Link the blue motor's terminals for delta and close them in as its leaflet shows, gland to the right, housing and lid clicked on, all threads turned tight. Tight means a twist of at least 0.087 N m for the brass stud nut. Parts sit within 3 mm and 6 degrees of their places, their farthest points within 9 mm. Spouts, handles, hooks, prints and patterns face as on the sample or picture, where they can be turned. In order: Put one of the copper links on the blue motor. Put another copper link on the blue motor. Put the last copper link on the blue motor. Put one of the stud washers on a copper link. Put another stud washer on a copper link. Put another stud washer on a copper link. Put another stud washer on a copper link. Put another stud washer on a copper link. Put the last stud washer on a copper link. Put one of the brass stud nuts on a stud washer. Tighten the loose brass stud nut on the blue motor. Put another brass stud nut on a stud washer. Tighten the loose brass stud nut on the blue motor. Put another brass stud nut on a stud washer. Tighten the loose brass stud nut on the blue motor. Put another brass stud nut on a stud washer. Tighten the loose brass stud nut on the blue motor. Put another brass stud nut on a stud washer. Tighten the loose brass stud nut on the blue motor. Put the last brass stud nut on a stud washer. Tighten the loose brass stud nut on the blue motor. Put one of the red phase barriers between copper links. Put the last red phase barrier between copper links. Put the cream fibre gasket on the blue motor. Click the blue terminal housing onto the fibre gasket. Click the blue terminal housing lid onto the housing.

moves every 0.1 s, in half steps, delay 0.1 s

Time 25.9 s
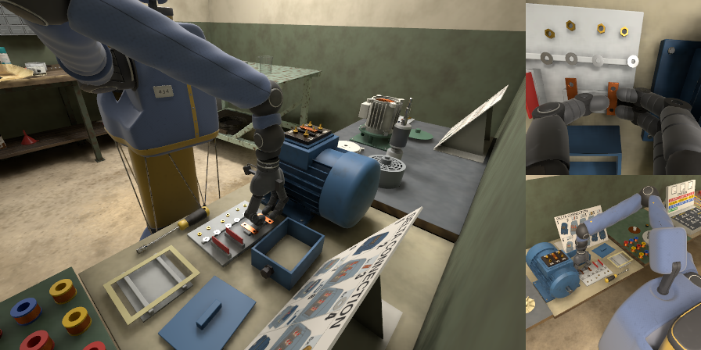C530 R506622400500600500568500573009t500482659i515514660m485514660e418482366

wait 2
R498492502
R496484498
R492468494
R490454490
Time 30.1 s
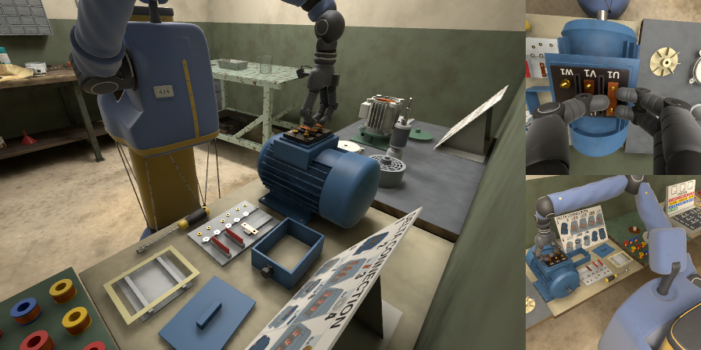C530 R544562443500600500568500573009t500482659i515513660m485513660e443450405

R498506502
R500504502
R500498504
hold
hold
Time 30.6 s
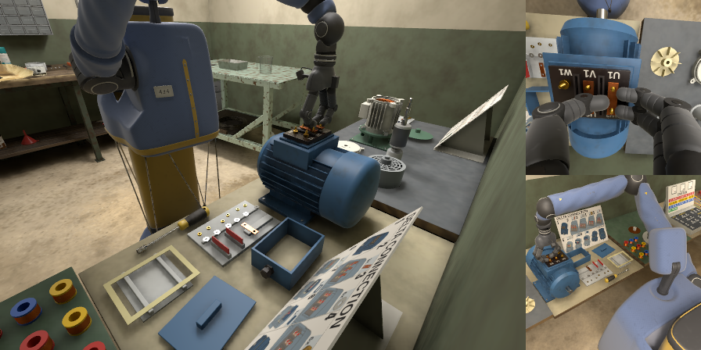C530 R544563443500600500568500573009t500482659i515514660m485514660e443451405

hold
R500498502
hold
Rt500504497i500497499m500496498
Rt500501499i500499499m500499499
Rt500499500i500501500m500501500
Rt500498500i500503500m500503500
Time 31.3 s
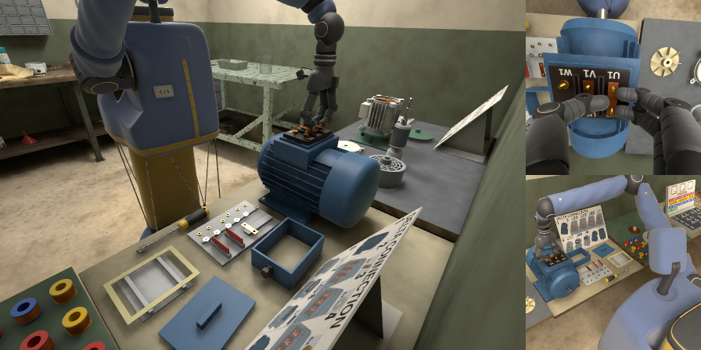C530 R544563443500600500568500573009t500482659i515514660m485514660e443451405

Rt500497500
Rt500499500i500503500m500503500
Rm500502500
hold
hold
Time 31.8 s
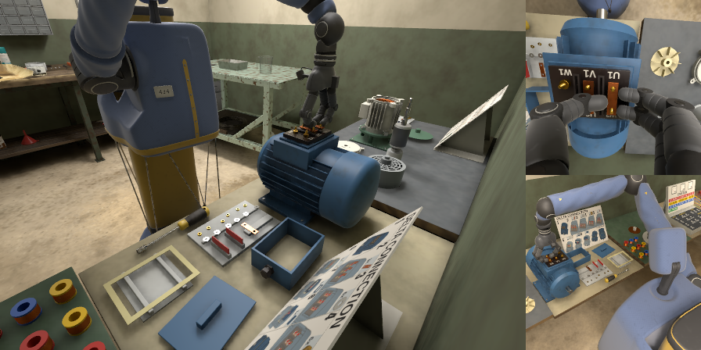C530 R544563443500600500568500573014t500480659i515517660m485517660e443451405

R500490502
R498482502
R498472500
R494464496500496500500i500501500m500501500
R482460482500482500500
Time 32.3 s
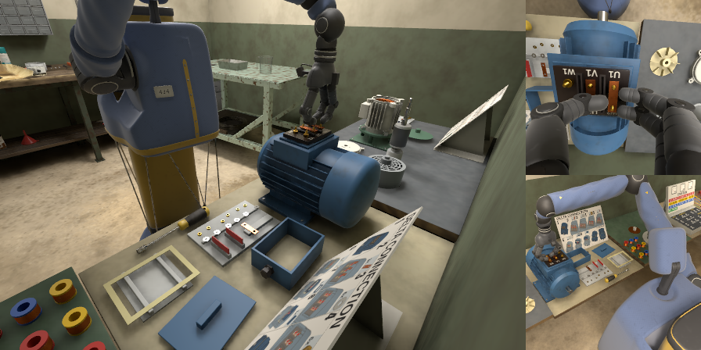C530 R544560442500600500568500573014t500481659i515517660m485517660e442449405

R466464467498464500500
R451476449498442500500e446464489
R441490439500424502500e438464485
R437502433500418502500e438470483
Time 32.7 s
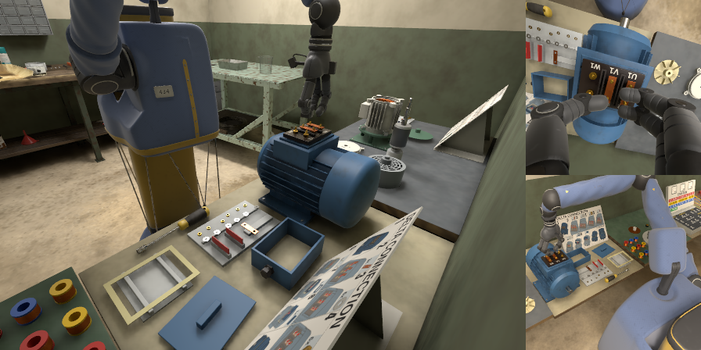C530 R537553435500600499547501588015t500481659i515518660m485518660e433443404

R439512435500418502500e444476481
R439522437500416502500e450482483
R441528439498414502500
R443536441498416502500
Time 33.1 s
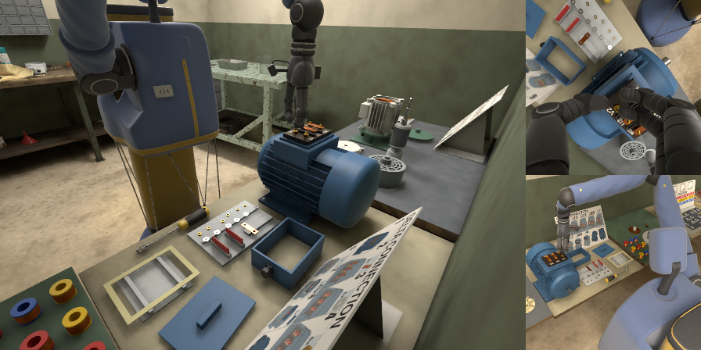C530 R522557419499600499479501598015t500481659i515518660m485518660e416436399

R445542441500416504500
R447550445500416504500e474496488
R451554449500416502500e480496492
R453558455500416502500
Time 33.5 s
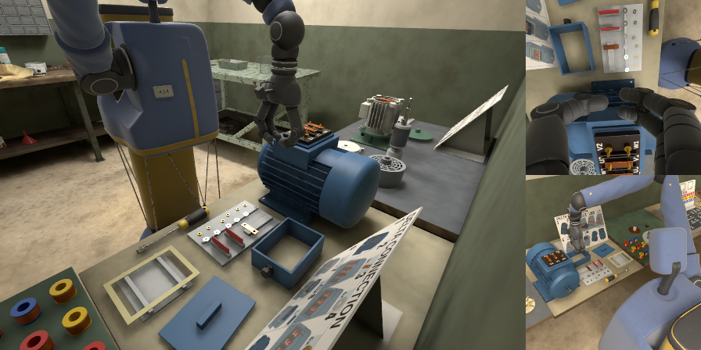C530 R510567406498600498425500567015t500481659i515518660m485518660e409434397

R457564457500416502500
R461570461500416504500
R465574465500416504500
R472578472500416504500e507550454
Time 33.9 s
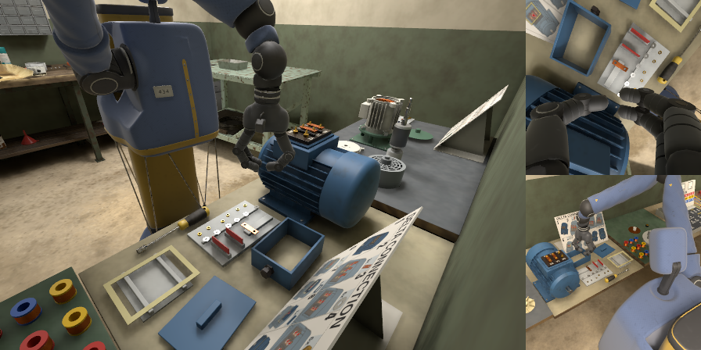C530 R502580397497600497402498517015t500481659i515518660m485518660e408436394

R474582476500416504500e497588416
R478588478502416504500e495612400
R484588484502420504500e497620404
R490578492500434504500e501614420
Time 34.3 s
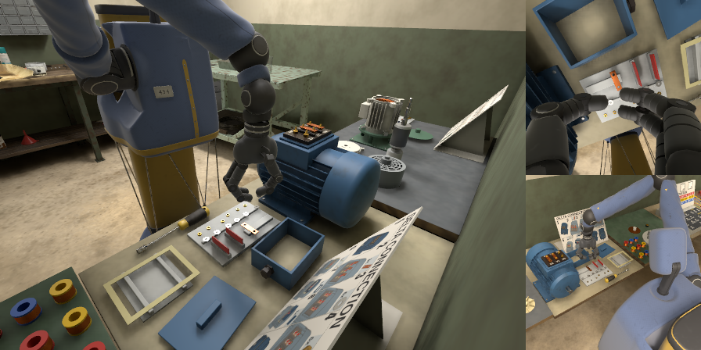C530 R496601390496600496414495449015t500481659i515518660m485518660e408458375

R494566498500452502500e503600440
R498552502500474500500e501582454
R498542502e504558472
R500526502498500500500e508532488
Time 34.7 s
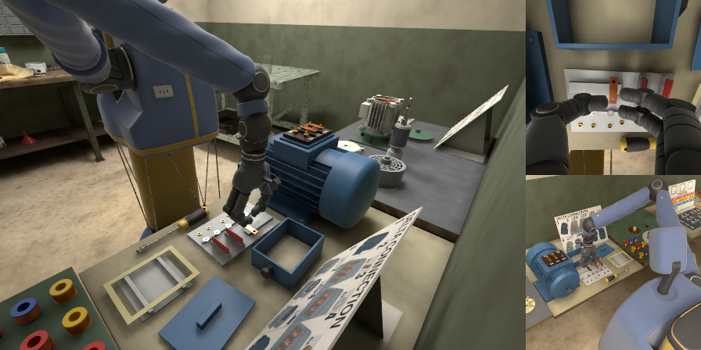C530 R495614389496600496432494427015t500481659i515518660m485518660e408473366

R500514502
R500504502
hold
hold
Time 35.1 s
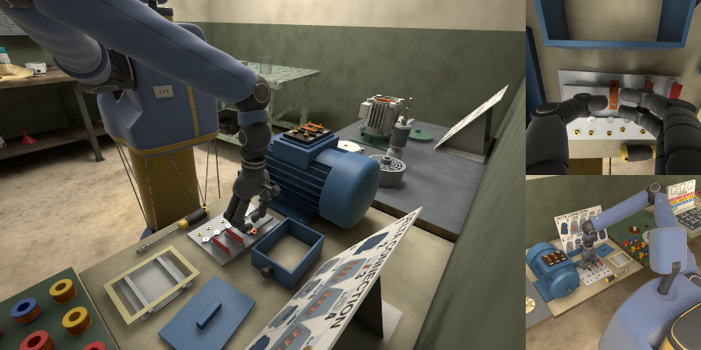C530 R495618389496600495432494426015t500481659i515518660m485518660e409476365

hold
R502500504500498500500t500498500i500502500m500501500
R504504504
R504508504i500501500
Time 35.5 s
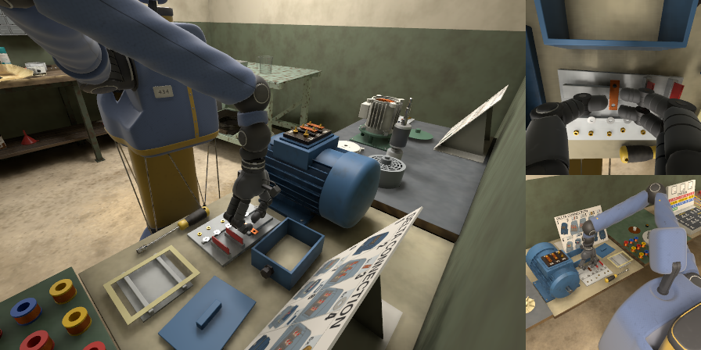C530 R495619389496600495433494426016t500480658i515519660m485519660e409477365

R502510502
R500508502
R498506502
R498504504
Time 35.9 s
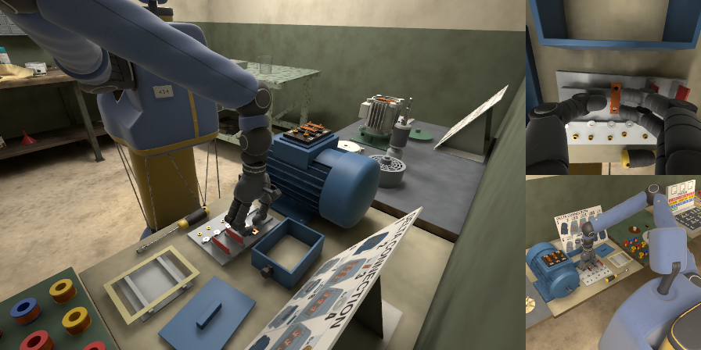C530 R496621389496600495433494426018t500479659i515520660m485519660e411478364

R500502502
hold
R500498502
hold
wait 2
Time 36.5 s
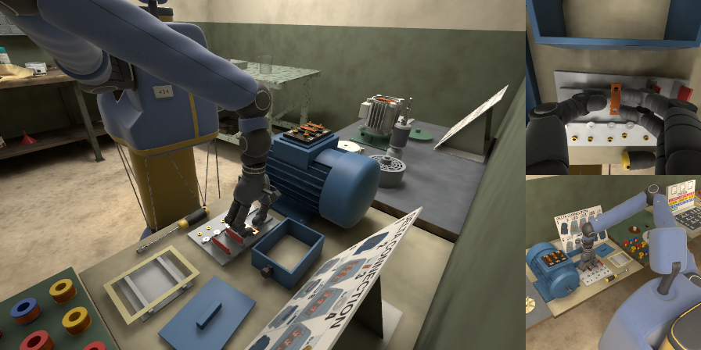C530 R495622389496600495433494426018t500479658i515520660m485519660e411479364

R500500502
hold
R500498502
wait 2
R500500504502500498500
R502500504504500496500t500500501
R502500504504500496500
R504500506506500496500
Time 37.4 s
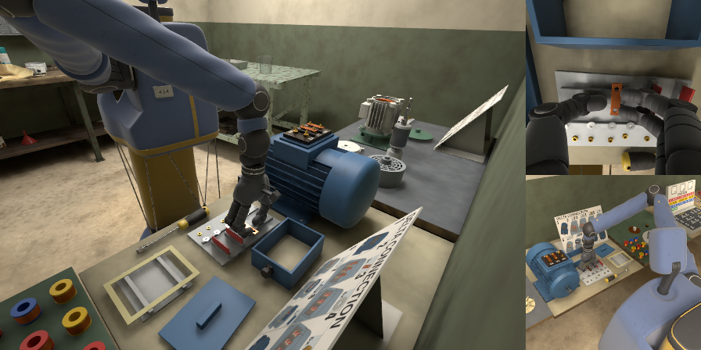C530 R495622389497600497433496426018t500479658i515520660m485519660e409480363

R502500506504500496500
R500500504502500498500
Rt500499501m500501500
hold
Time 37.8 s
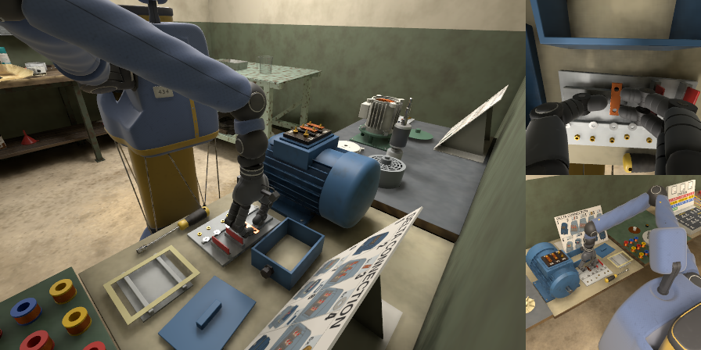C530 R496622390500600500433500426017t500480659i515519660m485519660e407481361

hold
Rt500505500i500495500m500495500
hold
Ri500495500m500495500
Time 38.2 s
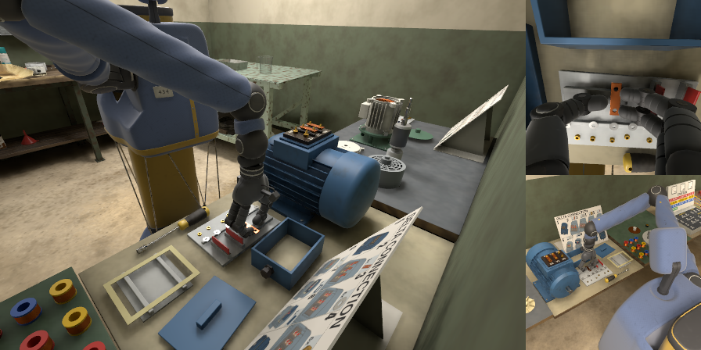C530 R496622390500600500433500426011t500483659i515516660m485516660e406481361

Rt500503500i500495500m500495500
Rt500499500i500499500m500499500
Rt500501499i500499499m500498499
R502500502t500503497i500498498m500497498
Rt500504497i500497498m500497498
Rt500505497i500496498m500496498
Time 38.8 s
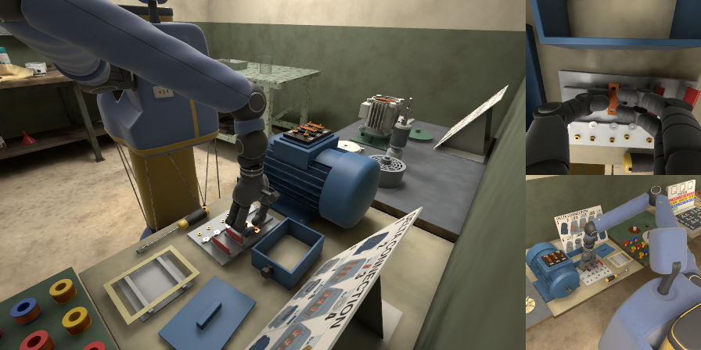C530 R496622390500600500433500426009t500483658i515515660m485514660e406481361

Rt500505498i500496499
hold
hold
R500490504
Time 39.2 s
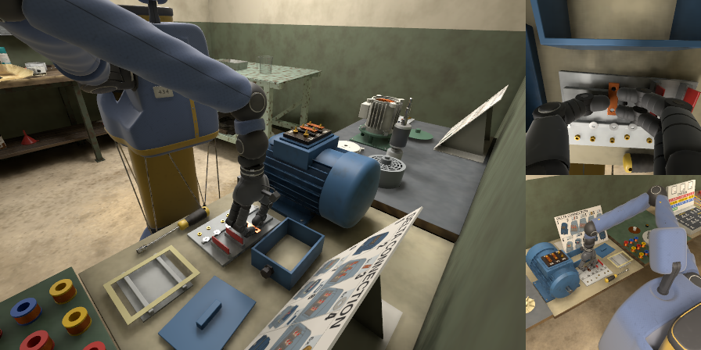C530 R496622390500600500433500426009t500483658i515515660m485515660e407481362

R500480504
R500464502
R500450502
R504432506
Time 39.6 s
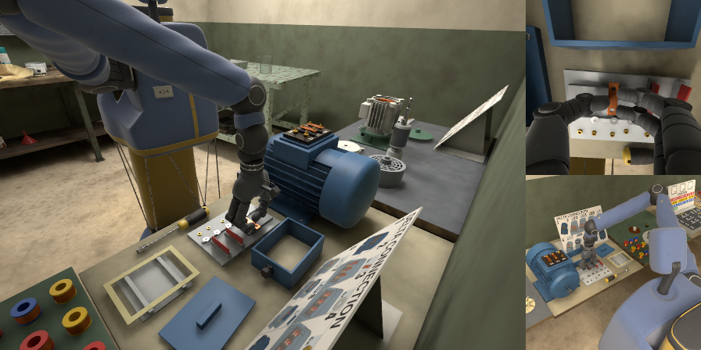C530 R496616390500600500433500426009t500483659i515514660m485514660e404477362

R510420512
R516406518e492448524
R522396526e496442530
R530394534500502500500e505444534
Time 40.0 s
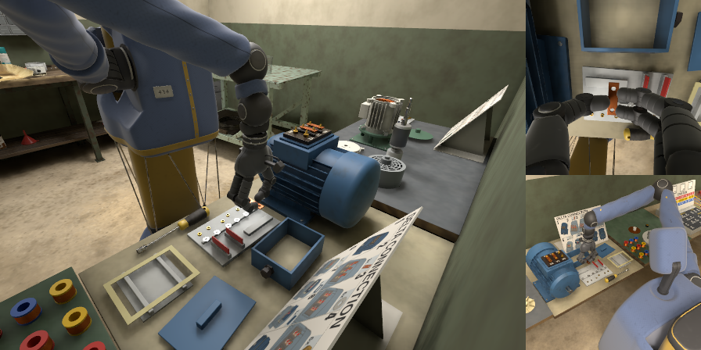C530 R498599393500600500433500426009t500483659i515514660m485514660e402469366

R537396541e515448538
R541404547e525454542
R547410555e533458544
R553416561e541462545
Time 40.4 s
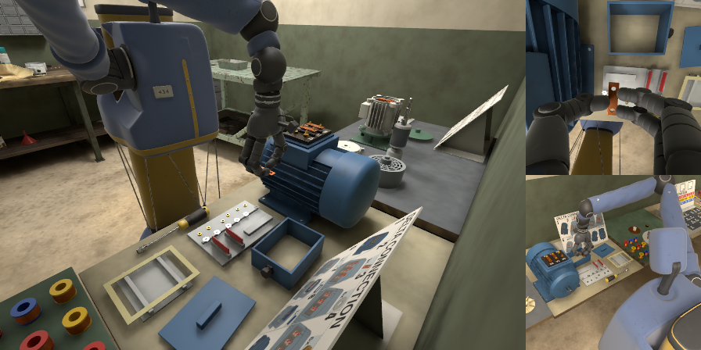C530 R508576403501600500432500426009t500483659i515514660m485514660e406455377

R555424565e547466547
R559430567500502500500e551470551
R563438571e555474553
R559450567
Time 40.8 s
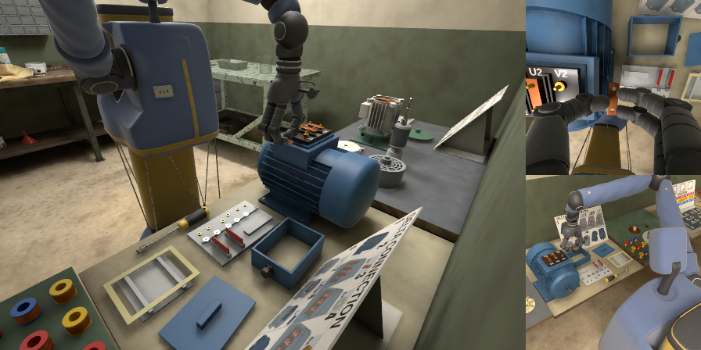C530 R519562415500600499432500427009t500483659i515514660m485514660e414448385

R551466559
R541482549
R533496538
R518506522
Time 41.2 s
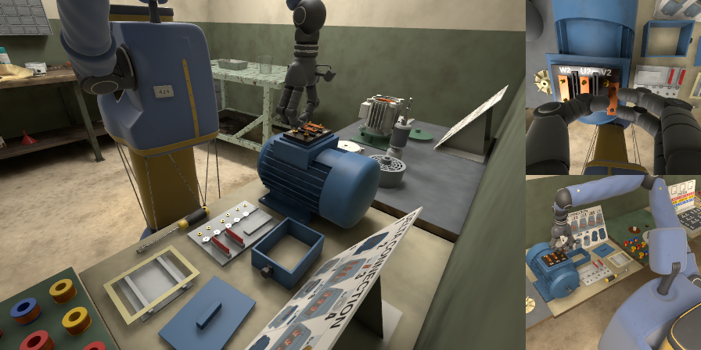C530 R530557427500600500432500427009t500483659i515514660m485514660e426445396

R506512510
hold
hold
hold
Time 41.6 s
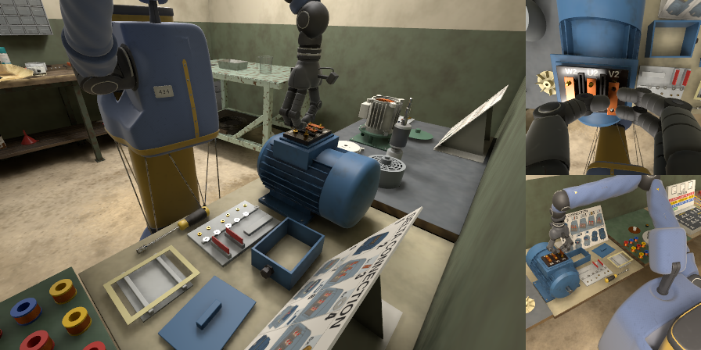C530 R531558428500600500432500427009t500483659i515514660m485514660e427447395

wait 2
R500500502
R500504504
R500506504
R500506504
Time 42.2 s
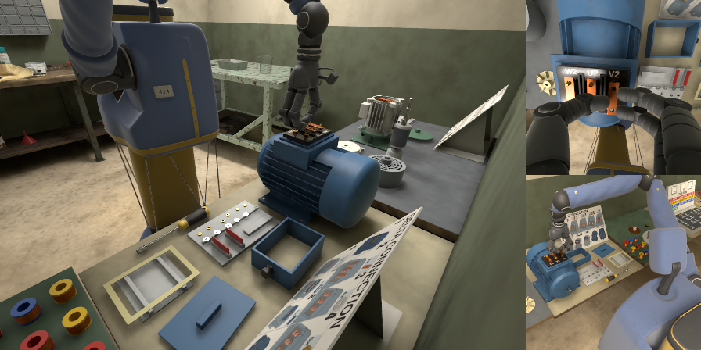C530 R531559428500600500432500427009t500483659i515514660m485514660e428447395

R498506504
R498506504
R500506502
R502506502
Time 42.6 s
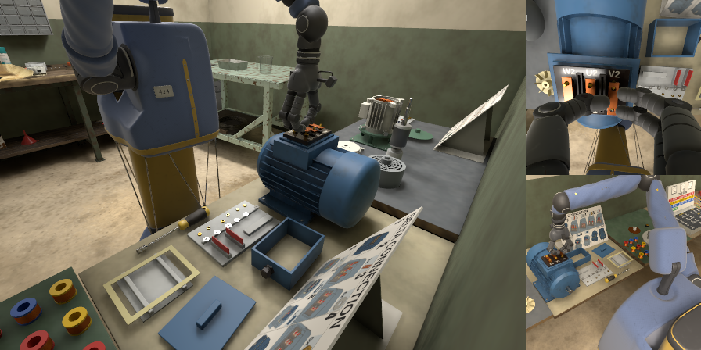C530 R530561428500600500432500427009t500483659i515514660m485514660e428448395

R500506504
R500504504
R500504502
R500506502
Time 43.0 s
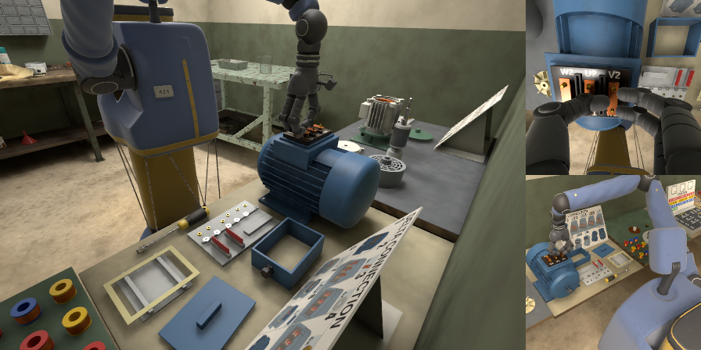C530 R530562428500600500432500427009t500483659i515514660m485514660e428449394

R500506502
hold
R500498504
hold
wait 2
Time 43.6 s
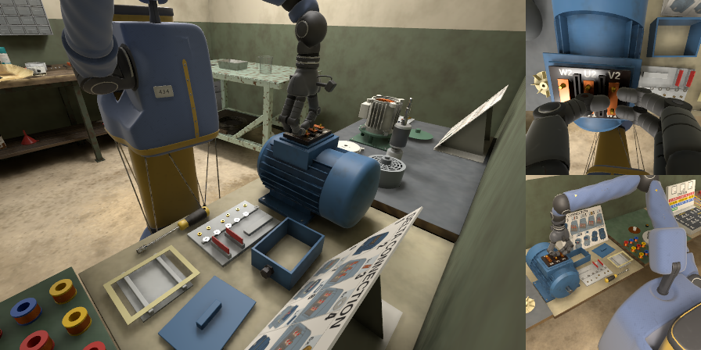C530 R530563428500600500432500427009t500483659i515514660m485514660e429449394

R500498502
hold
Rt500503499i500498499m500498500
Rt500500499i500499500m500499500
Rt500498500i500502500m500502500
Rt500497500i500503500m500503500
hold
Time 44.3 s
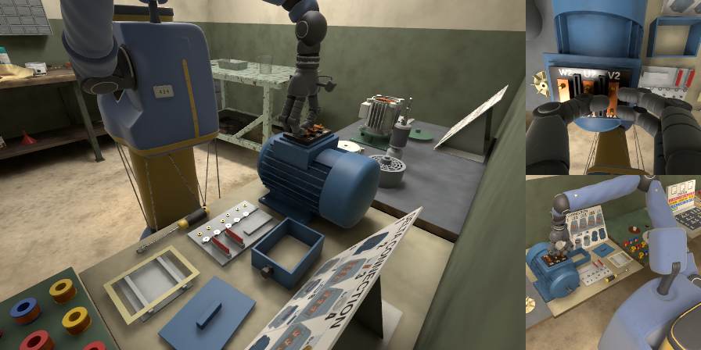C530 R530563428500600500432500427011t500482659i515516660m485516660e429449394

Rt500499500
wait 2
R500490504
R500480502
R494468498
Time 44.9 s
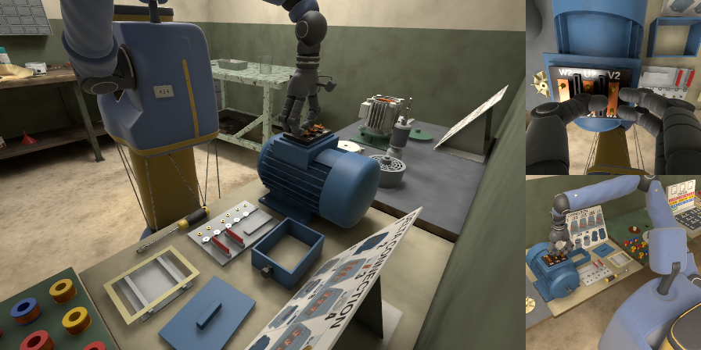C530 R530563428500600500432500427014t500481659i515517660m485517660e428449394

R482462492t500499500i500502500m500502500
R460472479500496502500
R439490465500488502500
R425514453500480500500
